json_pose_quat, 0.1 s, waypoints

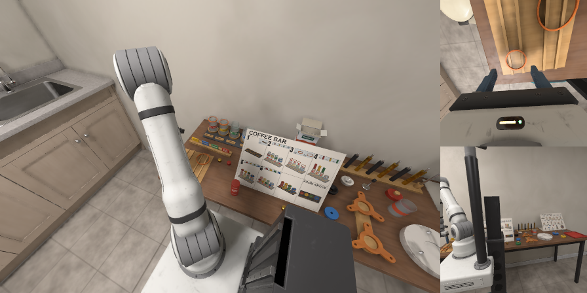R 389 -306 86, 0 0 -100, -100 -1 0, 74. Base. Head -66 47. Camera -44 77 757, 28 -62 -73, -91 -41 0
{"arm": {"position": [0.389, -0.306, 0.086], "rotation": [0.001, 0.711, -0.703, 0.002], "gripper": 0.074}, "base": [0.000, 0.000, 0.000], "head": [-1.149, 0.820]}

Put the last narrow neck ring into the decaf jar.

{"arm": {"position": [0.380, -0.310, 0.041]}, "base": [0.001, 0.000, 0.000], "head": [-1.133, 0.820]}
